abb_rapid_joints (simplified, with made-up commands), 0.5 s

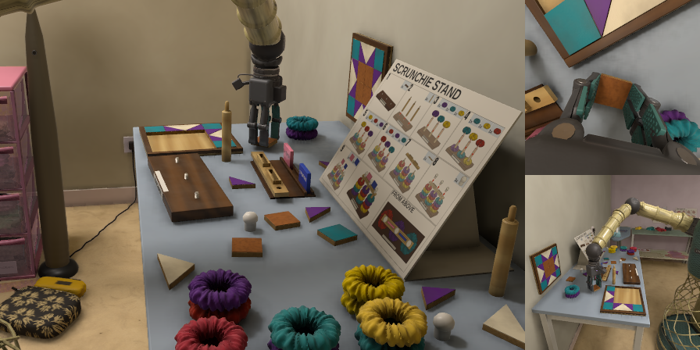R joints 109 13 47 78 -60 -59 -73, 868 -24 32, 0 0 -100, 85 52 0, 50. Torso joints 608. Base. Camera 110 -1238 474, 49 79 -36, 85 -52 3
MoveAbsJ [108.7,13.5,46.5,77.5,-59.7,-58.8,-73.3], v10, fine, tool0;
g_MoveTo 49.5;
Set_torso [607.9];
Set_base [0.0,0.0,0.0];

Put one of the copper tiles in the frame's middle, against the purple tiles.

MoveAbsJ [115.1,9.9,44.6,84.4,-55.6,-56.5,-49.4], v200, fine, tool0;
g_MoveTo 45.8;
